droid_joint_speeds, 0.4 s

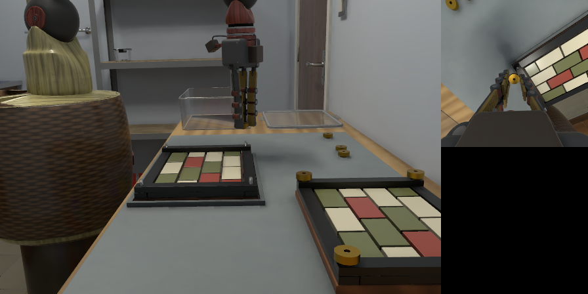R joints 32 8 35 103 1 34 16, 444 -256 105, 1 1 -100, -76 -65 -1, 24. Torso joints 255. Camera 140 -1132 268, 26 93 -24, 96 -28 -3

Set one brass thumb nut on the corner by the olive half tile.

[0.04, 0.09, 0.03, -0.06, -0.03, -0.05, -0.01, 0.90, 0.000]
